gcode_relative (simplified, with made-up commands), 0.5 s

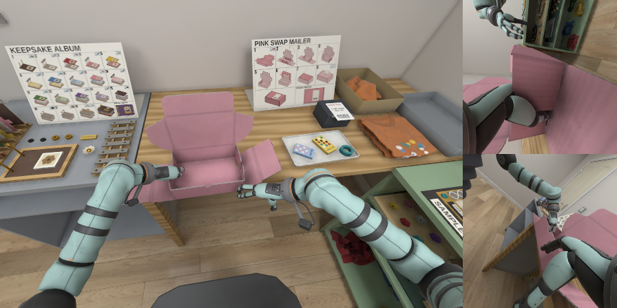R 371 -128 823, 11 19 -98, 44 87 22, 81, tips 12 -16 100, 17 92 103, 3 96 102. L 524 121 796, 57 -8 -82, 0 100 -9, 0, tips 13 -35 104, 17 -44 104, 4 -44 105. Base. Head -8 43. Camera 144 -12 1350, 62 -10 -78, -14 -99 2

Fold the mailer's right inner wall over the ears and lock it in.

T1 G91 G1 X13.6 Y-102.2 Z-26.5 A8.4 B-3.5 C0.8 S80.6
T2 G91 G1 X0.0 Y-0.4 Z0.1
